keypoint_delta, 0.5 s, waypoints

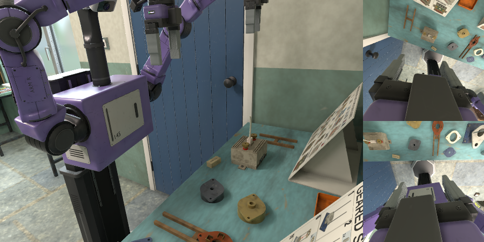R -46 80 654, 0 100 0, -43 0 -90, 94. L 250 41 914, 0 100 0, -43 0 -90, 94. Base. Camera 543, -3 37 93, 100 8 0

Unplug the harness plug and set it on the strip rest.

R499500500500499500500500500 L499500500500499500500499500 B500500675
